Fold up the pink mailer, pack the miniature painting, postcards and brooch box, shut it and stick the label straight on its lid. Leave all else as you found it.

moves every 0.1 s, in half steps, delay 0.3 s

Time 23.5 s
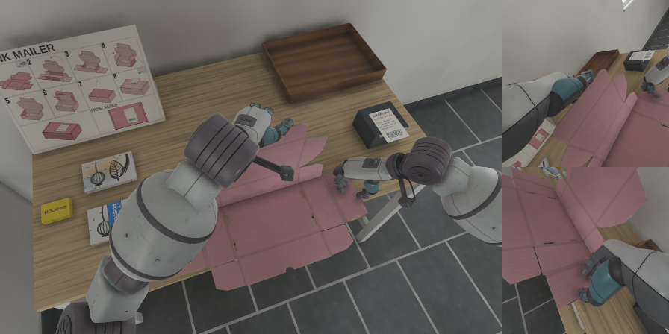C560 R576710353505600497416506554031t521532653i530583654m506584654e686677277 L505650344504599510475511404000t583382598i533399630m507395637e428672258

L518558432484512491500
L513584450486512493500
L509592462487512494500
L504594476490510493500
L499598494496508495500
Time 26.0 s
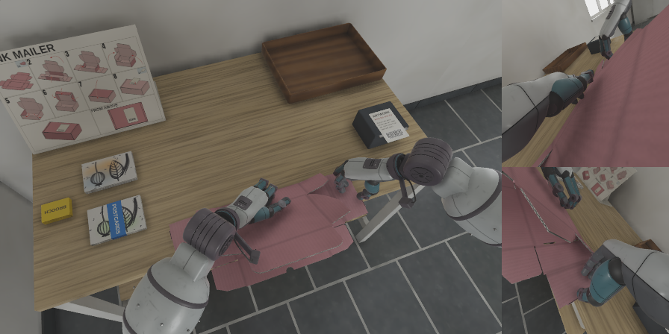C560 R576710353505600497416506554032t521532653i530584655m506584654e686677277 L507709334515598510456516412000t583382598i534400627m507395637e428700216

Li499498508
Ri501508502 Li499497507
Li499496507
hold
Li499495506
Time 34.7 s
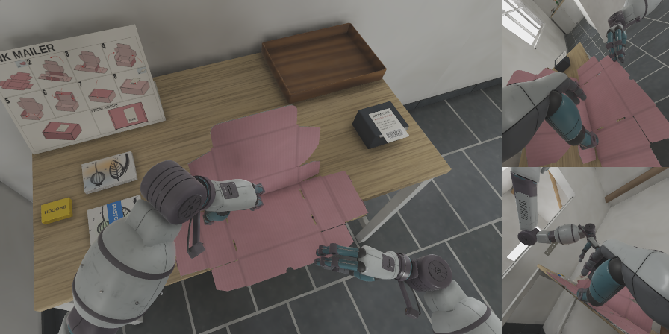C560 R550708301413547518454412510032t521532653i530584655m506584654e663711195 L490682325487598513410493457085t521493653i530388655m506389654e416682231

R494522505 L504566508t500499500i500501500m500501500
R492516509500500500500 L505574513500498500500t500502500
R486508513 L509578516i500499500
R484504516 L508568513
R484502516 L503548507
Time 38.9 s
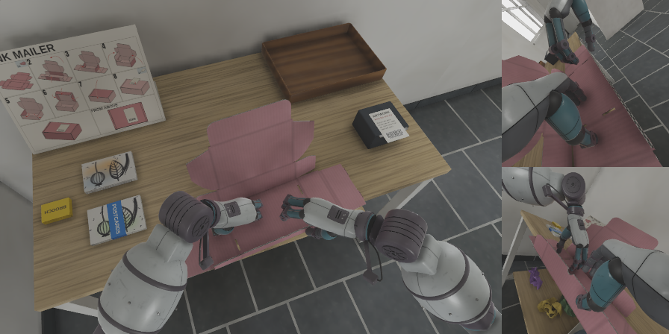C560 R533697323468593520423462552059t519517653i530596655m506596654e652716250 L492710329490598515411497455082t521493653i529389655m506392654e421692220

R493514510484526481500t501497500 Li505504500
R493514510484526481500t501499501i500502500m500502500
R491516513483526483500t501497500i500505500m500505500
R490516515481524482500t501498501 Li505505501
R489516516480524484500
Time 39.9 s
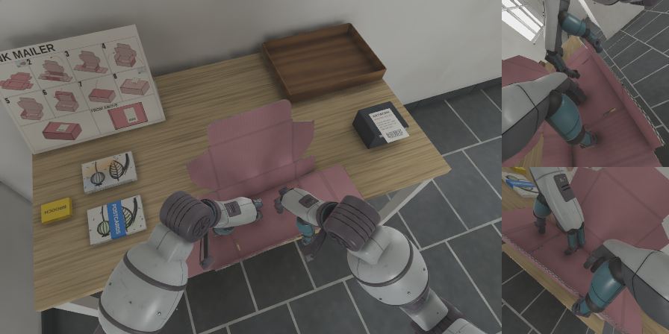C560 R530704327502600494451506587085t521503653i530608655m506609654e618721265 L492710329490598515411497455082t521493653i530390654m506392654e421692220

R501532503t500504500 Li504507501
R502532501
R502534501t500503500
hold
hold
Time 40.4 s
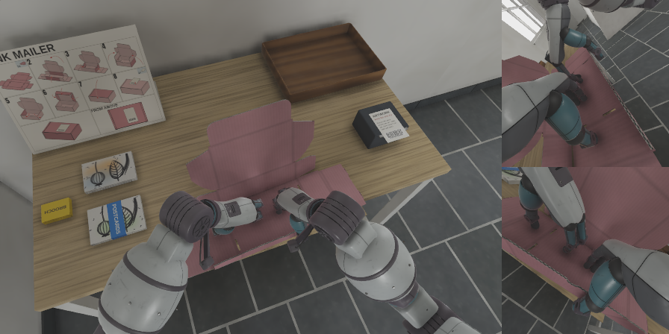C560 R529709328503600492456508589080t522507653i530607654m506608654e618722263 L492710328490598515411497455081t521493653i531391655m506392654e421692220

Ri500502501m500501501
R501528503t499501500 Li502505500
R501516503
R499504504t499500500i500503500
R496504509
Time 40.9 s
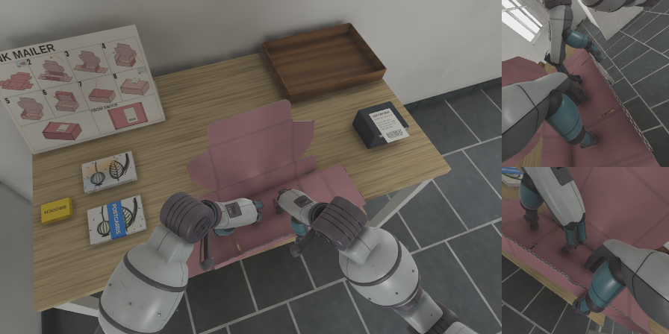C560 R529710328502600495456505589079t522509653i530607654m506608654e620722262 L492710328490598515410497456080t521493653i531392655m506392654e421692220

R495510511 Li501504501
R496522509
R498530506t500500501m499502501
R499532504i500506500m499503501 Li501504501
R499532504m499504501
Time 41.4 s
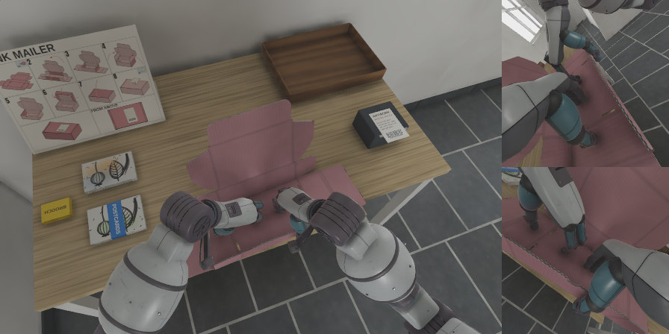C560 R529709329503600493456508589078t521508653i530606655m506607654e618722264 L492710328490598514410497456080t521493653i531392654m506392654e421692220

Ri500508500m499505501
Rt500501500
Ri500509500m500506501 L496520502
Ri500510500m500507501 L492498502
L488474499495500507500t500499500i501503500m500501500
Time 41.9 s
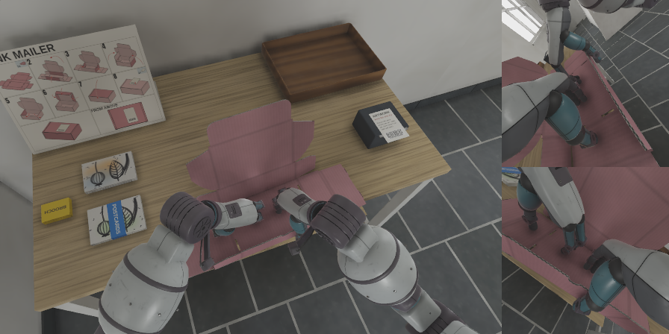C560 R529710329502600495456506589078t521507654i529605654m506606654e619722263 L492710328490598515410497456080t521493653i530392655m506392654e421692220

Ri501511500m500508501 L484464499496492499500t500495500i499503499m500505500
Rt500501499i501512500 L481474496492484490500t500492500i499504499m500508500
Ri501513500m500509501 L479492492491478484500t500489500i499504500m500511500
L477500494492474480500t500496500i500505500m500505500
Ri501514500 L479504492492472477500t500497500i500505500m500505500
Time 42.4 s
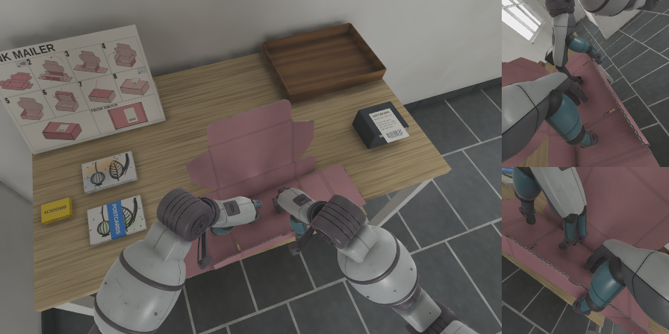C560 R529710329502600495456505589078t521507654i530605654m506606654e619722263 L490704326490599512412496453075t521490653i530396655m506394654e419690220

L479506492492470477500t500497500i500504500m500502500
Ri501515499 L477506494493472478500
Ri501516499 L476504493493472478500t500494500i500504500m500502500
Rt500500501 L477504491493472478500t500501500i500501500m499500500
Ri501517498 L477506491493472478500t500500499
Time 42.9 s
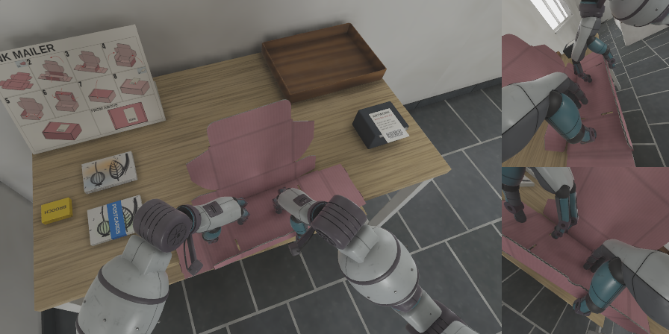C560 R529709329502600495456505589079t521508653i530605655m506610654e619722262 L485704323507600504427508432058t521482653i530403655m506404654e418693208

L475506495492472477500t500501500m500499500e511516452
Ri501517498m500503501 L473506496492472477500e513516453
Rt500503500i500501500m500501501 L473508496493472478500e510514454
Rt501510500i499489501m500498501 L473508493492472480500
Rt501519499i499482500m500495500 L472506495492470477500
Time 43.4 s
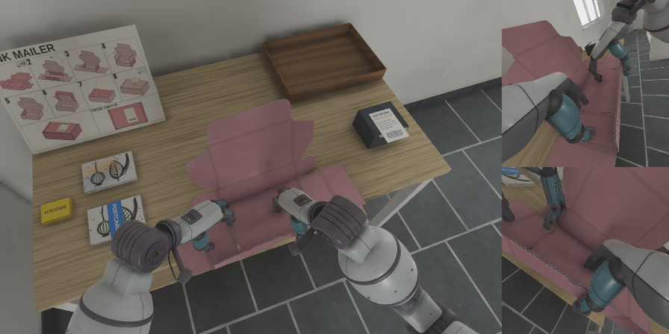C560 R529710329502600495456505589085t521507654i530614654m506610654e619722262 L480703319528596503450516415056t521480653i530404655m505404654e419697195

Rt501520499i499480500m500495500 L470504498493470478500
Rt501513499i499485500m500498500 L470506498493472478500
Rt501509500m500498501 L471506497493472478500
Rt501505500i500488501m500500501 L471506497493472478500
Rt500502500i500490501 L468506497492472480500
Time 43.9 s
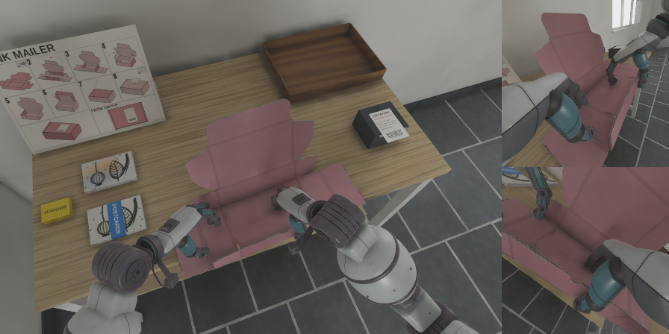C560 R528710330501600496456505590076t521513653i530612654m506606654e619722262 L473704318546589507479518404056t521480653i530404655m506404654e422700183

Rt500501500i500491501m500501501 L468506497490472479500
Rt500501500i500492501 L471504497493472478500
Rt500501500 L471506497493472478500
Ri500493501m500502501 L470506501493472478500
Rt500501500 L467506533494476484500
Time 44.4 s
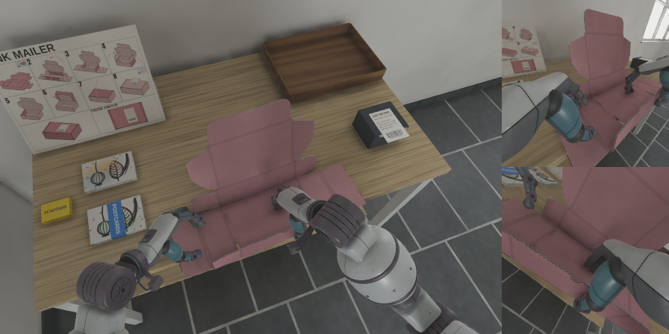C560 R529710330501600495456505590078t521510653i530612654m506606654e619722262 L465704316561578515508512401056t521480653i530404655m506404654e427703173

Rt500501500 L464508573497482491500e516520557
L463508596500486493500e515520581
Ri500493501 L462508597500486493500e513514582
Rt500501500 L460506596500486493500e512510581
L466506595501486496500e515506581
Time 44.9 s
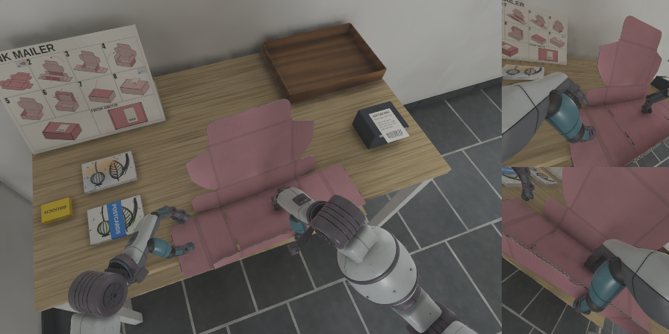C560 R529710330501600496456505590080t521510653i530612654m506607654e619722262 L457705325568569526531505405056t521480653i530404655m506404654e432708180

L490508588499488497500
L517506577499492497500
Rt500501500 L539506549
L547504520
L544504486499500502500
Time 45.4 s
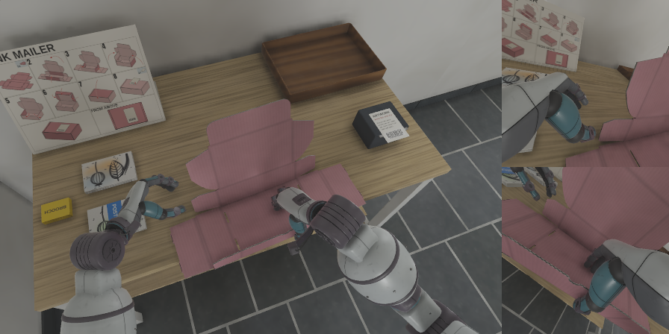C560 R529710330501600496456504590080t521509653i530612654m506606654e619722262 L450706350569564533541503409056t521480653i530404655m506404654e437710201

L533502462498502499500
L529502452497504498500
L528500449
L534500458499504497500
L539502471499504494500
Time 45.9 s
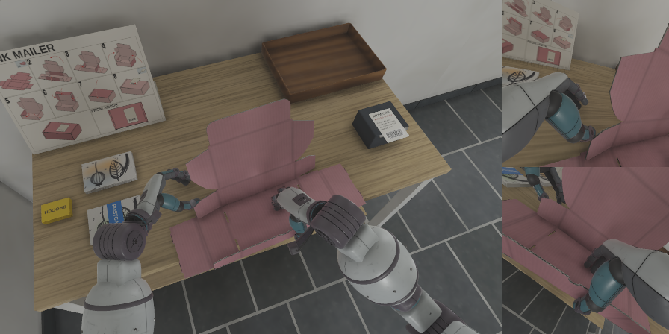C560 R529710330501600496456504590080t521509653i530612654m506606654e619722262 L461706348569564532541502409055t521480653i530404655m506404654e440712198

L548504494501502491500
L554506513504500488500t500502500
L560508522505500486500
L558508521505500486500t501499500i500501500m500501500
L546508515502500490500t501494500i500505500m500505500
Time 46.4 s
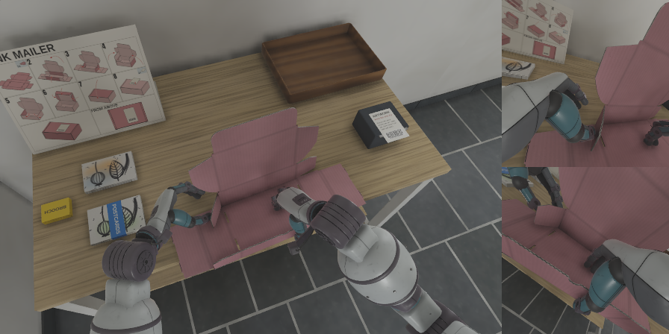C560 R529710330501600496456504590080t521509653i530612654m506606654e619722262 L472706340573561531539500408055t521480653i530404655m506404654e445716192

L529504508t501491500i500508500m500508500
L518502505501500498500t500488500i500511500m500510500
L515504503t500503500i500511500m500511500
L513506502t500497499i500502499m500500499
L513504502
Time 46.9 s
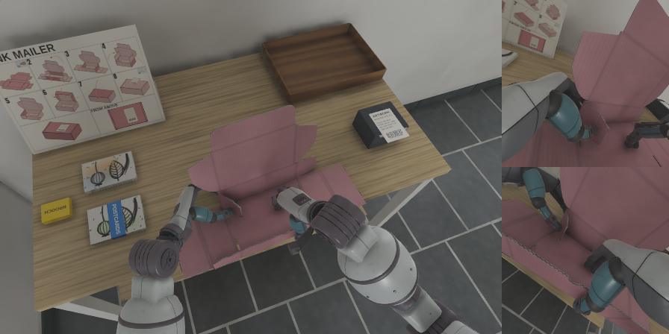C560 R529710330501600496456504590080t521509653i530612654m506606654e619722262 L484706344578553533539500408044t521474653i530410655m506409654e453720194

L513504502t501488498i500501499m500500499
L513504502t501491499i500504500m500503500
L516504501i500506499
L514502500t501497500i500505499
L499504494t500501500i500501500m500499500
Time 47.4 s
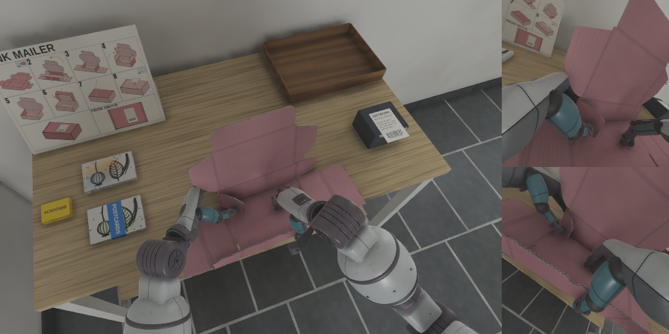C560 R529710330501600496456504590080t521509653i530612654m506606654e619722262 L488707343578553533539500408033t521468652i530415654m506413653e455721194

L480504486t500503500i500498500m500498500
L466502482t500504500i500498500m500497500e480494479
L459502479t500503500i500498500
L447500478495500507500t500502500m500498500
L437496476494500513500t500503500i500498499m500497499
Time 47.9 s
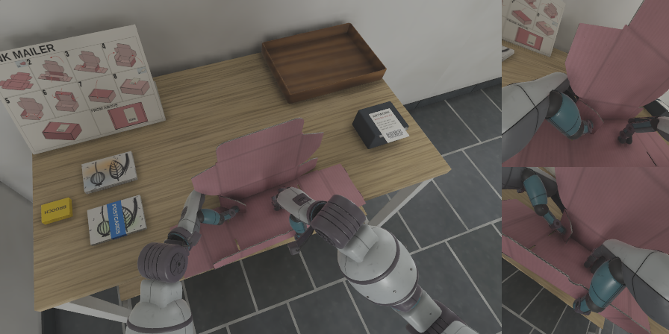C560 R529710330501600496456504590080t521509653i530612654m506606654e619722262 L486707341578553533539500408032t521466652i530414654m506414654e454720190

L427494471493500517500t500508501i500494500m500493500
L427496471493502517500t500509501i500492500m500493500
L453498484495502511500t500508501m500495501
L482500497t500505500
hold
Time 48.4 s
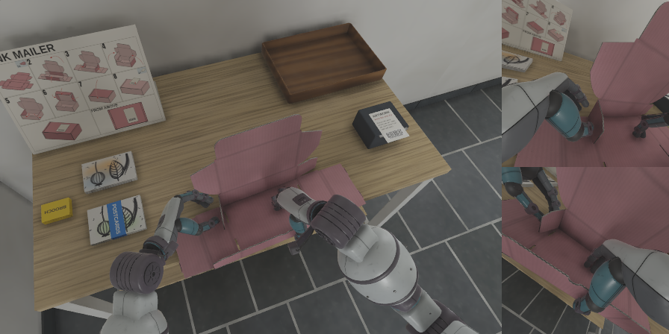C560 R529710330501600496456504590080t521509653i530612654m506606654e619722262 L470706333572562531539500408044t521473652i530409654m506408653e441714184

L501504503m500499500
Lt501499500
L485506483t501495500i500503500m500503500
L465512452i500504500m500505500
L472512425498498499500i500504500
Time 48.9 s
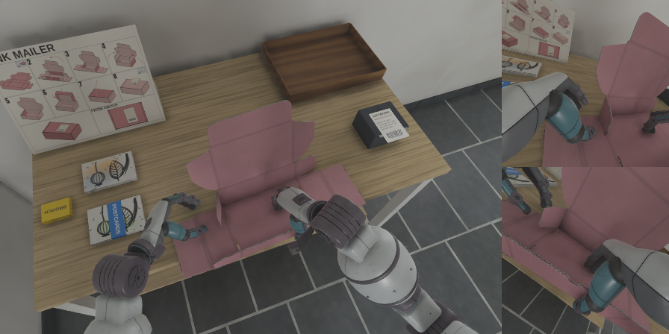C560 R529710330501600496456504590080t521509653i530612654m506606654e619722262 L466705331571564530539500408055t521479653i530404654m506404654e439713183

L498506411t500501500i500499500m500499500e507490405
L525502408t500492499i500505499m500502499e520492404
L539500408t500501500i500501500m500501500e524490402
L544500409t500496500i500503500e527486402
L543500406t501486498i499509499m500506500e532482401
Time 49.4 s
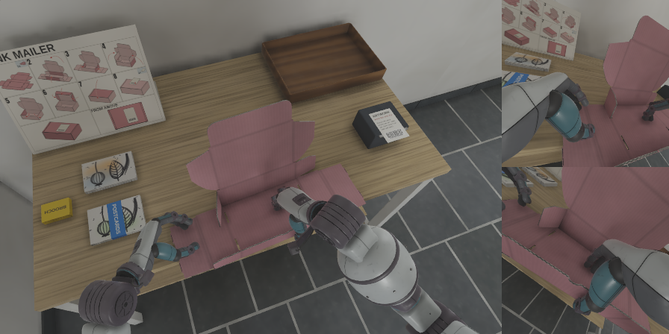C560 R529710330501600496456504590080t521509653i530612654m506606654e619722262 L462707314570564530540500408048t522475653i530407654m506407654e439710161

L545500410t500500501i500500501m500500501e537480404
L550500418t500492499i500506500m500503500e540480411
L563502444t499510501i500495501m500498500e544492440
L579504477m500499500e551514479
L563504514e535528520
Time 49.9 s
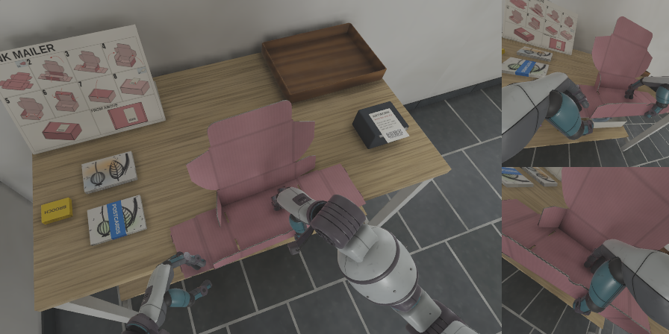C560 R529710330501600496456504590080t521509653i530612654m506606654e619722262 L474706288570564531540500408033t522466652i530413654m506411654e449705135

L522504542e505530549
L488502560e480524567
L476504566e475520571
L486502563e482520568
L503502558m500499500e497522564
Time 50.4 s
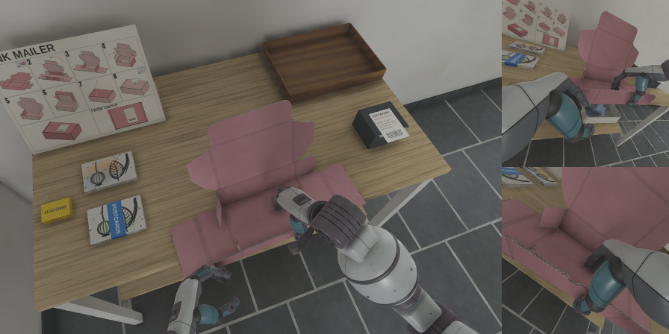C560 R529710330501600496456504590080t521509653i530612654m506606654e619722262 L487706288570564530540500408043t521474653i530410655m506410654e455711141

L528502551e516526557
L551502543e532530552
Rt500501500 L564502537e543532547
L568502535i501499500e547530545
L562500526e545524536
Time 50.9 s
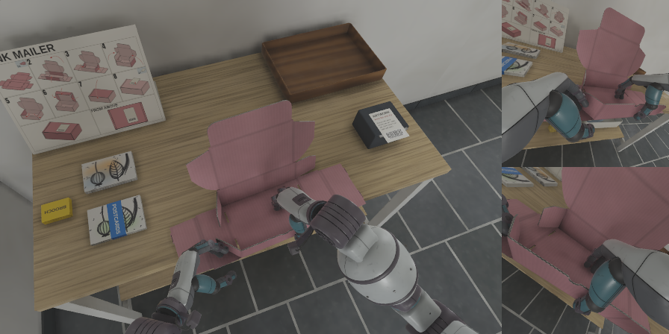C560 R529710330501600496456504590080t521509653i530612654m506606654e619722262 L488707303571564530539499408044t521474653i529411655m506410654e456717157

L556502514
L520502506
L468500504i500501500
L431500498
L424502486i500502500
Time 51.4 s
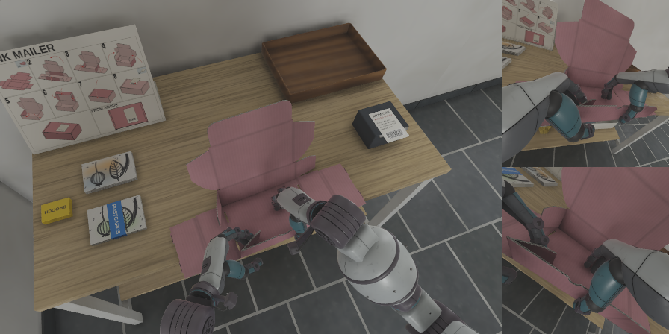C560 R529710330501600496456504590080t521509653i530612654m506606654e619722262 L505707309571564530539499408045t521474653i530409655m506410654e466723165

L427502479
L428500477i500501500
L448502484
L476502496
hold
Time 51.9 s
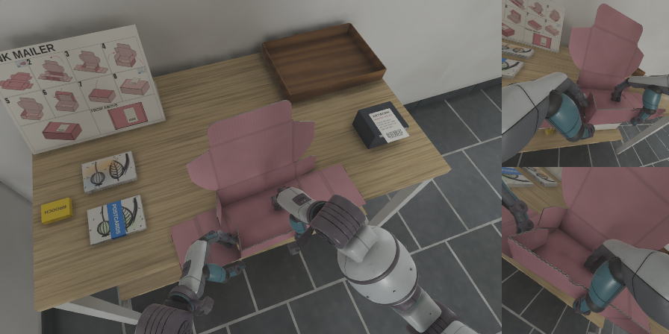C560 R529710330501600496456504590080t521509653i530612654m506606654e619722262 L487706305570564530539500408044t521474653i530411655m506410654e452716157

hold
hold
L499502502
L498504503
L498506506
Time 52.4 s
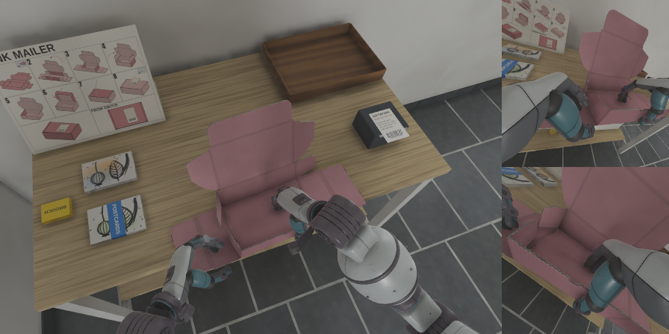C560 R529710330501600496456504590080t521509653i530612654m506606654e619722262 L482706303571564530539500408044t521474653i530411655m506410654e450714156

hold
hold
L497500501502502501500
L481490489510508510500t500497500i500504500m500504500
L464480478518516520500t500496500m500505500e456464465
L457474475521518522500
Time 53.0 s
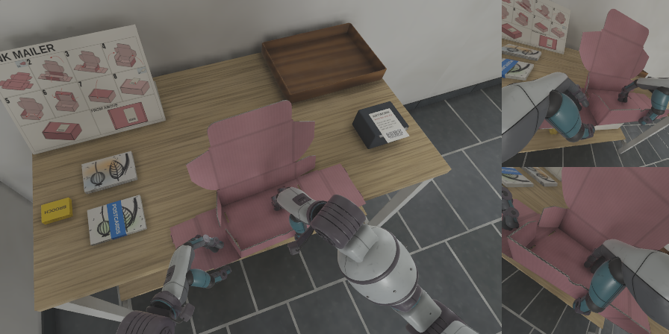C560 R529710330501600496456504590080t521509653i530612654m506606654e619722262 L482706304570564530539500408044t521474653i530411655m506410654e450714156

L457476475523518523500m500501500
L463482477524518522500t501489498i499508498m500503499
L467486477524518519500t500499500i499500500m500501500
L474492477526518515500t500497500i500503500m500502500
L482500477527518514500t499504501i500496501m500499500
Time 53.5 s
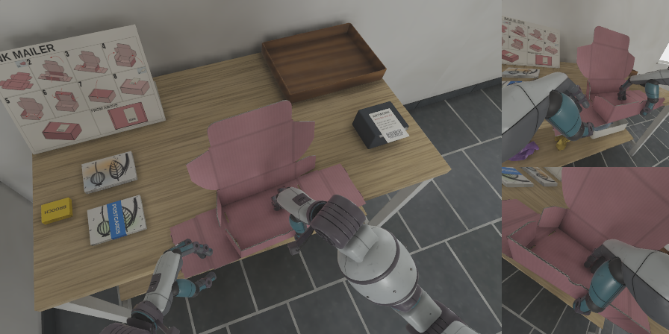C560 R529710330501600496456504590080t521509653i530612654m506606654e619722262 L472701297562571533524523405036t521471653i530415655m506414654e438702145

L489508478528518509500m500499500e505482462
L492514480529518508500
L498518482531518507500
L501520481531516507500
L504522481530518506500
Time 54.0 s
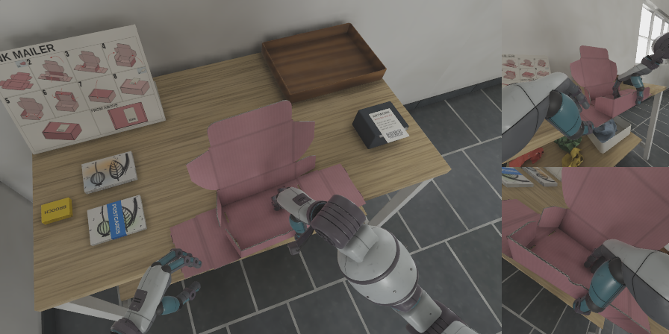C560 R529710330501600496456504590080t521509653i530612654m506606654e619722262 L467699290558570541504548412033t521468653i530415655m506415654e436695134

L504522481530518506500
L503522482531518507500
L503522482531520507500
L503522482530520506500
L504524481530520506500
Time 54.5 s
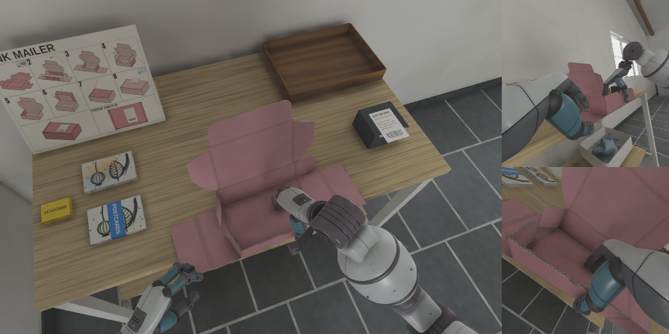C560 R529710330501600496456504590080t521509653i530612654m506606654e619722262 L468704284561561551487571431034t521469653i530415655m506415654e454706133

L504530483531520504500
L506540487530520502500
L514564497527520497500
L520588506524522490500e523532558
L524598514524522487500
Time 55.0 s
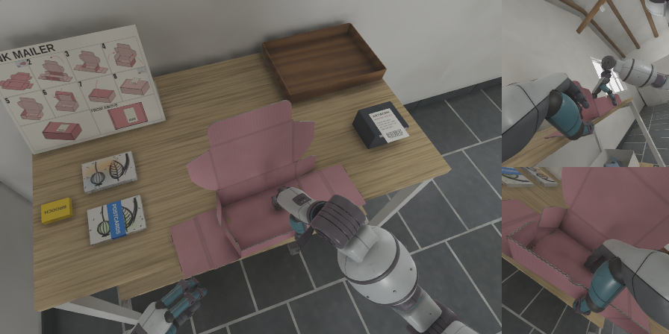C560 R529710330501600496456504590080t521509653i530612654m506606654e619722262 L469710279567547557474587459034t521469653i530415655m506415654e467715139

L530600521521520488500
L542584541513514492500
L550564561504508498500
L546544574
L534528574
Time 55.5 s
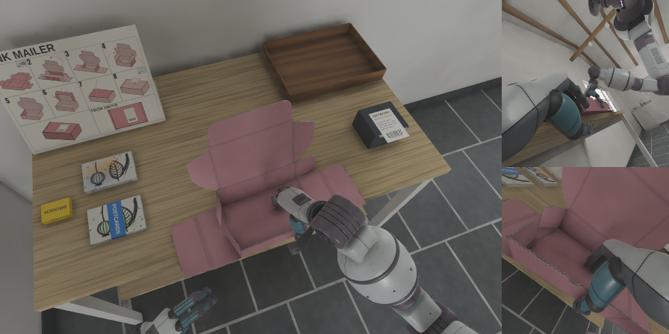C560 R529710330501600496456504590080t521509653i530612654m506606654e619722262 L476731281580526554478597485034t521469653i530415655m506415654e475724157

L515510576e491508562
L501498572e483504559
L495496545
L497500518
hold
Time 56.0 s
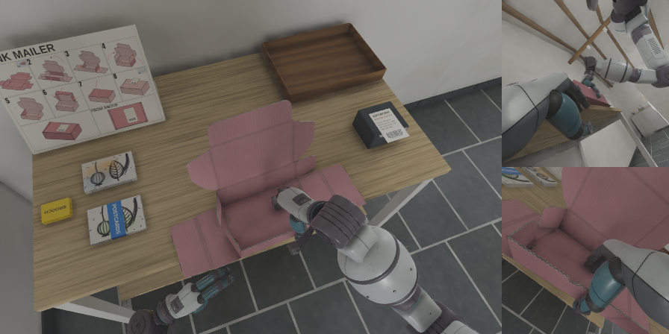C560 R529710330501600496456504590080t521509653i530612654m506606654e619722262 L485739300582525552478597487034t521469653i530415655m506415654e475727175

hold
L492480497495500507500
L485456494492500512500
L479444492490500518500
L480444494487500518500
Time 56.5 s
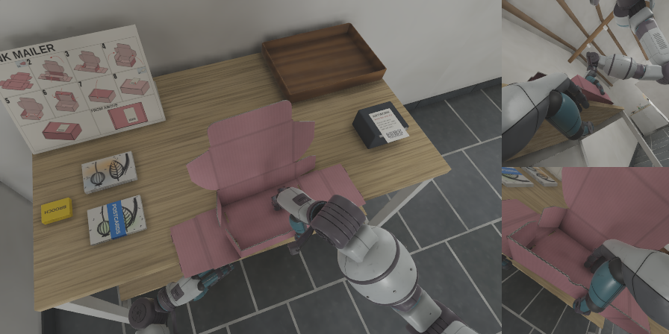C560 R529710330501600496456504590080t521509653i530612654m506606654e619722262 L485738303581527552478596486034t521469653i530415655m506415654e474727176

L483444496484500523500m500498501
L488446496483500527500e430470471
L494446498482500529500e424466476
L502448501482500529500m500498500e424466486
L505450506482502529500m500498500
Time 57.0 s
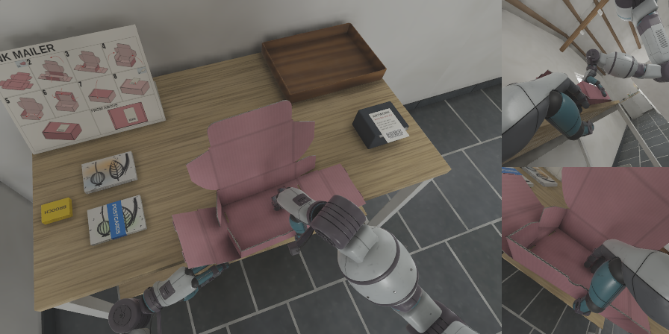C560 R529710330501600496456504590081t521508653i530612654m506606654e619722262 L479724301574548547460588474033t521469653i530415655m506416654e460721167

L506454509482504529500
L509456516482508529500m500498500
L512458521482508529500
L510460531484508530500
L505464538485508529500
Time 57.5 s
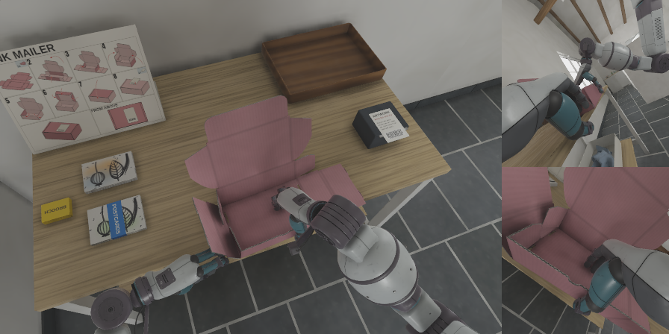C560 R529710330501600496456504590081t521508653i530612654m506606654e619722262 L479711301558574535437568462034t521469653i530415655m506415655e438711169

L498468545494510513500
L493470551502512494500
L493472551505512486500
L499472548506510487500
L511470540508506491500
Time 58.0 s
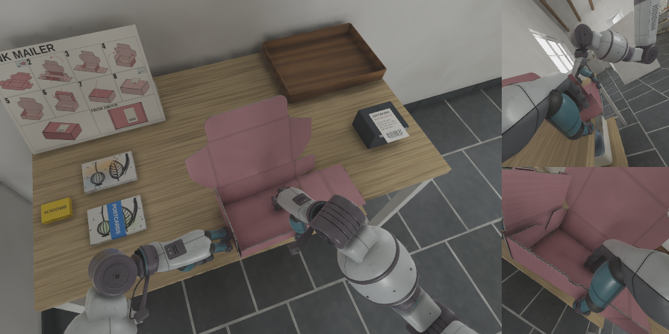C560 R529710330501600496456504590080t521508653i530612654m506606654e619722262 L480701310544587522422549462034t521469653i530415655m506415654e426703189

L526468530511502495500
L539474525510500500500
L546486522508500503500m499498501
L535504517503498514500
L519522511497498525500i501494501
